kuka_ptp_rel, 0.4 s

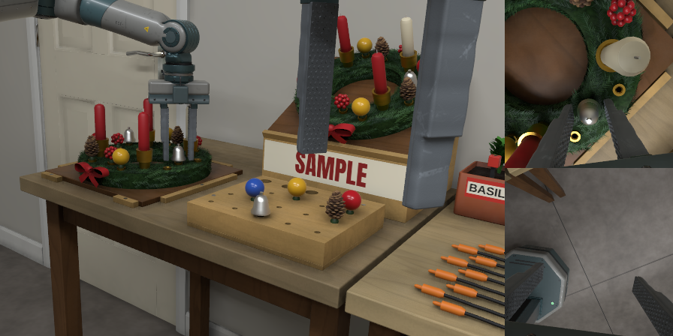R joints -19 124 26 120 -60 77 -140, 456 -393 269, 0 0 -100, 0 -100 0, 128. L joints 109 65 -120 109 -87 76 -57, 538 423 69, 0 0 -100, 99 -15 0, 44. Torso joints 614. Base. Camera 244 -697 358, 38 89 -26, 92 -38 4

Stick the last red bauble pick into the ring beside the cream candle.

R: PTP_REL {A1 -0.06, A2 -0.01, A3 -0.02, A4 -0.03, A5 -0.03, A6 -0.03, A7 -0.03}
L: PTP_REL {A1 4.57, A2 -2.88, A3 1.69, A4 -0.64, A5 4.62, A6 4.30, A7 0.92}
